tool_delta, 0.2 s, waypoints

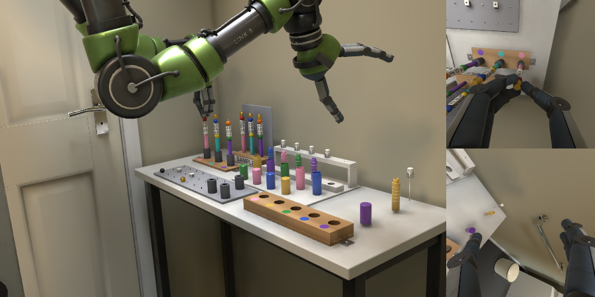R 266 116 927, 77 58 26, 61 -79 -5, 126, tips 0 -75 146, 12 74 147, -12 74 147. L -82 247 1553, 1 100 -2, -55 2 83, 0, tips 0 8 145, 12 -12 147, -12 -6 146. Base. Camera 416, -2 24 97, 100 7 0

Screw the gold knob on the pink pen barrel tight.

Ri500500500m500500500 L499500500499499576500t500493497i500509497m500505498 B500500500
